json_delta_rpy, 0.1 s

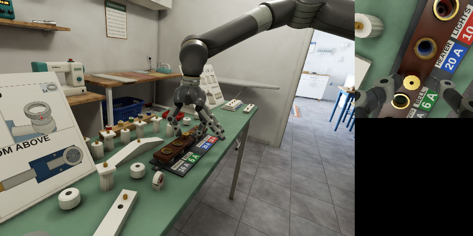R 604 389 64, 0 0 -100, -80 -60 0, 34, tips 0 -30 176, 30 125 157, 0 28 178, -30 125 157. Base. Camera 189 841 340, 68 -65 -34, -67 -74 7

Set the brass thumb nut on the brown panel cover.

{"arm": {"grip": 0.22}}
